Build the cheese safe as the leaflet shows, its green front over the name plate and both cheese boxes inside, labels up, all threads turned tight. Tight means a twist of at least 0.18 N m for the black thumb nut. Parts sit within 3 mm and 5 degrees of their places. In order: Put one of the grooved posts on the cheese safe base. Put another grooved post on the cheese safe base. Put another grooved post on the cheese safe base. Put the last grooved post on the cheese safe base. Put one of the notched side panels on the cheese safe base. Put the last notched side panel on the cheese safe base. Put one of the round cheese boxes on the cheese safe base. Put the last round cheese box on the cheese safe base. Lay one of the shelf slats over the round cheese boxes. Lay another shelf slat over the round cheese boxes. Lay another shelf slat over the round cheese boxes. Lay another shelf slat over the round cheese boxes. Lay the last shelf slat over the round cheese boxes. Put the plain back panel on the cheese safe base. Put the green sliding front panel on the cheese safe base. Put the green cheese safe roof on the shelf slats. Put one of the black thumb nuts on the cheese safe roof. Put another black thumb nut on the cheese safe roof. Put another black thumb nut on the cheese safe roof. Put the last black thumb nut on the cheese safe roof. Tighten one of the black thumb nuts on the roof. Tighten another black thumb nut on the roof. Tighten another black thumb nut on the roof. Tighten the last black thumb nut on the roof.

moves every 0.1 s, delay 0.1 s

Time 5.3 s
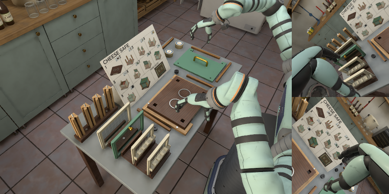C549 R561639465500600500411500545058t513504605i518574606m503575605e647611493 L537638356500600500589500455080t513510603i518411604m503410605e567620277

R463523472t500510500i500494500m500496500 L476535480500500500500
R464523473t500502500i500497500m500497500 L482527485
R469519478t500503500i500495500m500495500 L490515491
R476515484t500503500i500497500m500498500 L497504496
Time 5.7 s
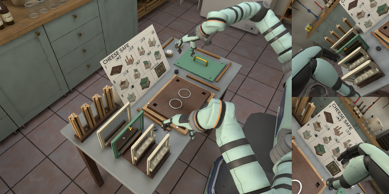C549 R545649454501600500411501545046t513510605i518568605m503569605e630614486 L527652348500600500589499455080t513510603i518411604m503410605e573625270

R486508490t501515498i500491499m500495499 L501499500
R496502496t500501500i500499500m500499500
Rt500498500i500502500
hold
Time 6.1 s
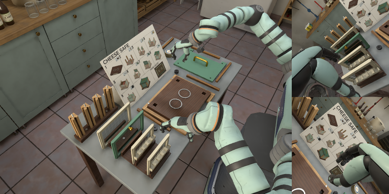C549 R539653450500600500411500545035t513517604i518563605m504566605e623616481 L526653348500600500589500455080t513510603i518411604m503410605e574625269

hold
hold
L502498500
R503497501 L503496501
hold
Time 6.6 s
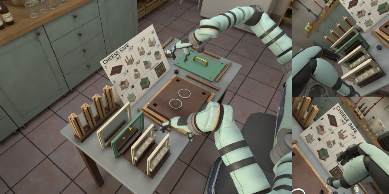C549 R539653450500600500411500545042t513513605i518567605m503567605e623616481 L527653348500600500589500455080t513510603i518411604m503410605e574625269

R502497501
hold
hold
hold
B503505498
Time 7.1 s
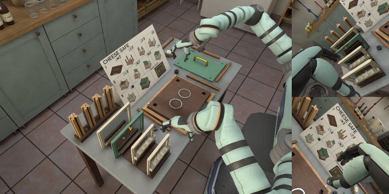C549 R539652450500600500411500545042t513513605i518567605m503567605e623616481 L527653348500600500589500455080t513510603i518411604m503410605e574625269

B510514494
B516523490
B522531486
L496501497501500499500 B528539483
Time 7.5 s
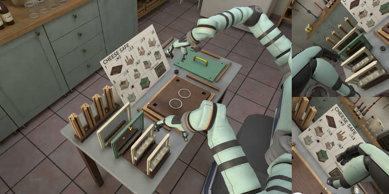C549 R534652449499600500412500547042t513513605i518567605m503567605e619616479 L520652348500600499588500453080t513510603i518411604m503410605e566625268

B532545481
B535549478
B538552477
B538552477
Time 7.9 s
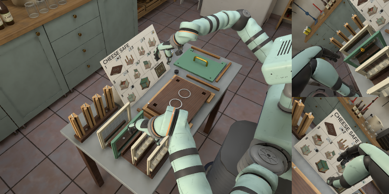C549 R517652445500600500415500552042t513513605i518567605m503567605e605616471 L495652345500600500585500447080t513510603i518411604m503410605e539625263

B537551477
L502498500 B535549479
B532544481
B527537484
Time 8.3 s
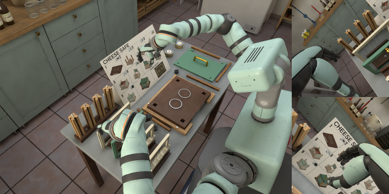C549 R497652443500600500418500558042t513513605i518567605m503567605e587616462 L469653344501600500581500442080t513510603i518411604m503410605e508625260

B521530487
B515522491
B508512495
hold
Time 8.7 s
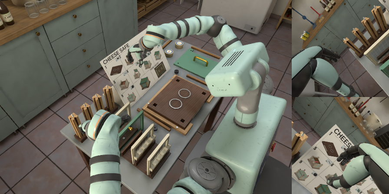C549 R487652442500600500421500561042t513513605i518567605m503567605e577616458 L456653344501600500579500439080t513510603i518411604m503410605e489625258

hold
hold
hold
hold
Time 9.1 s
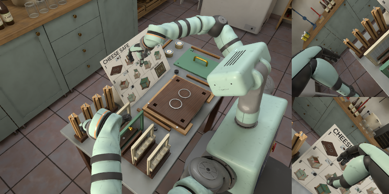C549 R488652443499600500421500561042t513513605i518567605m503567605e576616458 L457652345500600500579500439080t513510603i518411604m503410605e487625258

hold
hold
hold
hold
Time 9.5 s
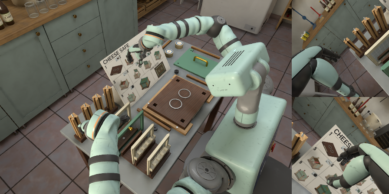C549 R487652442500600500421500561042t513513605i518567605m503567605e575616457 L456652344501600500579500439080t513510603i518411604m503410605e488625258

Rt500497500i500503501m500501500
Rt500491501i501510502m500506501
Rt500483500i501514501m501514501
Rt500481499i502518498m502519500
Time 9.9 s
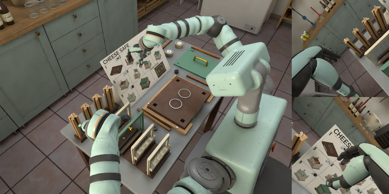C549 R487652442500600500421500561052t513507605i518574607m503570606e575616457 L456652345501600500579500439080t513510603i518411604m503410605e488625258

Rt500485498m502517499
hold
hold
hold
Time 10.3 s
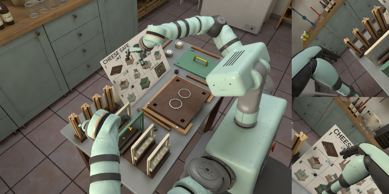C549 R488652442500600500421500561081t513490603i520588605m505589606e575616457 L456652345501600500579500439080t513510603i518411604m503410605e488625258

R493500497t500502501i500498501m500498500
R484501493t500507501i500492501m500492500
R474502488t500511501i500488501m500488500
R465502484t500512501i500489500m500489500
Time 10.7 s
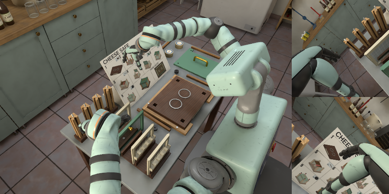C549 R482653440500600500421500561079t513493604i520583606m505585605e572616455 L456652345500600500579500439080t513510603i518411604m503410605e488625258

R456503480i500490500m500488500
R451505479t500506499i500490500m500488500
R456509481t500503498i500496500m500495500
R465514484t500507499i500497500m500495500
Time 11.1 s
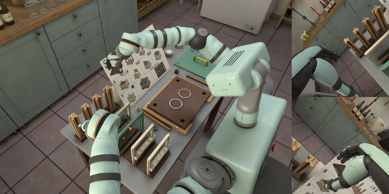C549 R462655432501600500421501561053t513505605i520570606m505570606e555619441 L456652344501600500579500439080t513510603i518411604m503410605e488625258

R477522490t500501500i500498500
R489529495t500511499i500492499m500492498
R497530498t500504500i500498500m500499500 L502498501
R500526499t500510499i500496499m500496499
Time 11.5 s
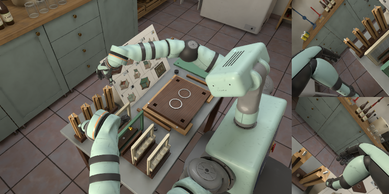C549 R453665428501600500421501561045t513509605i520566606m505566605e545627430 L456652344501600500579500439080t513510603i518411604m503410605e487625258

R501515500t500499500i500502500m500503501
R502504500i500502500
hold
hold
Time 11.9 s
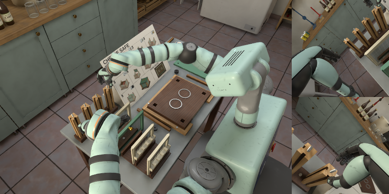C549 R453672427500600500421500561040t513513604i520566605m505566605e545631432 L456652345501600500579500439080t513510603i518411604m503410605e488625258

hold
hold
R502508500
R503517500
R502521500
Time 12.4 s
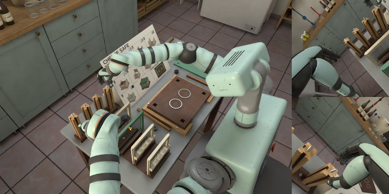C549 R453674427500600500421500561042t513512604i520566605m505567605e545631432 L456652345501600500579500439080t513510603i518411604m503410605e488625258

R502521500
R502519500
R502515500e498515501
R502508500
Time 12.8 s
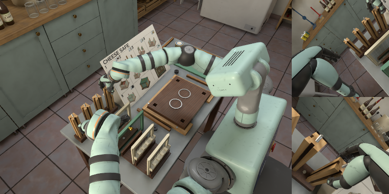C549 R453684428500600500421500561042t513512604i520566605m505567605e544636434 L456652345501600500579500439080t513510603i518411604m503410605e487625258

hold
hold
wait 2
Rt500503500i500497500m500497500
R502499500t500509500i500492500m500491500
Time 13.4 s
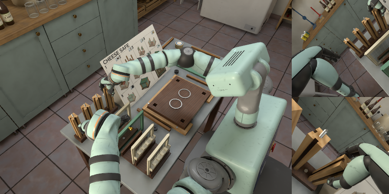C549 R453686427500600500421500561042t513512604i520566605m505567605e544638434 L456652344501600500579500439080t513510603i518411604m503410605e488625258

Rt500512500i500488500m500488500
R502499500t500511500i500489500m500489500
R502499500t500503500i500499500m500498499
Rt501508498i500498499m500498498
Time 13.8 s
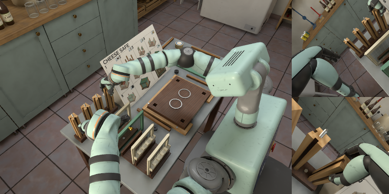C549 R453686427500600500421500561025t513519605i520557606m506557606e544639434 L456652345501600500579500439080t513510603i518411604m503410605e487625258

R502499500499500499500t501514496i499496498m499496497
R502497500
R502489500t501514496i499491498m500491497
R502479500
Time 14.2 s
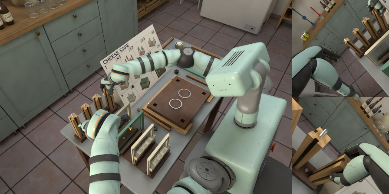C549 R453686427501600499421501561024t513522604i520558605m505558605e544639434 L456653345501600500579500439080t513510603i518411604m503410605e487625258

R502467500
R502456500t501514496m499492498
R502450500
R504448500
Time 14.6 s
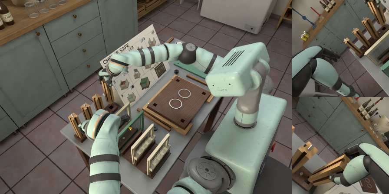C549 R453671428501600499421501561023t513521604i520557605m505557605e545631432 L456652345501600500579500439080t513510603i518411604m503410605e488625258

R511454501
R520463502
R529476504
R538488505
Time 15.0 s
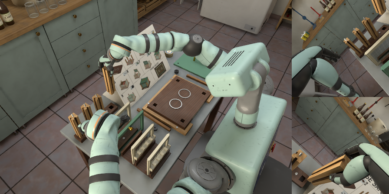C549 R458653428500600500421501561023t513521604i520557605m505557605e548621432 L456653344501600500579500439080t513510603i518411604m503410605e487625258

R547500508500500500500e534494540
R553508511
R557512514
R558514516
